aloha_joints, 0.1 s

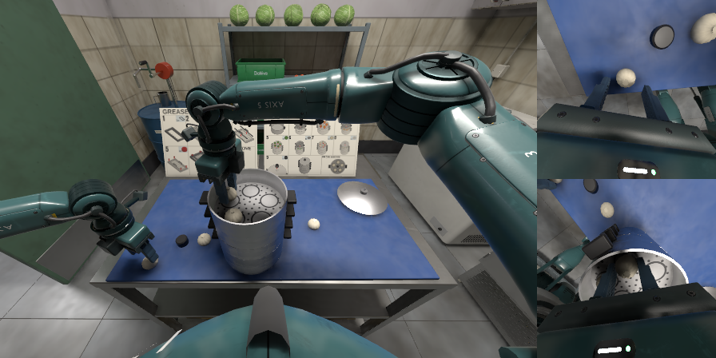R joints 109 -4 -101 77 -69 83 4, 428 97 221, 0 0 -100, 96 -29 0, 36. L joints 92 77 -109 123 -100 75 28, 352 331 70, 1 0 -100, -33 -94 0, 56. Torso joints 388. Base. Head 0 40. Camera 114 0 526, 77 0 -64, 0 -100 0
[1.604, 1.347, -1.910, 2.139, -1.740, 1.305, 0.480, 0.51, 1.896, -0.063, -1.762, 1.338, -1.204, 1.448, 0.073, 0.33, 0.388, 0.000, 0.000, 0.000, -0.001, 0.698]

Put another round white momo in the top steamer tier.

[1.585, 1.339, -1.917, 2.124, -1.754, 1.284, 0.478, 0.51, 1.890, -0.060, -1.767, 1.344, -1.209, 1.441, 0.074, 0.30, 0.388, 0.000, 0.000, 0.000, -0.002, 0.698]
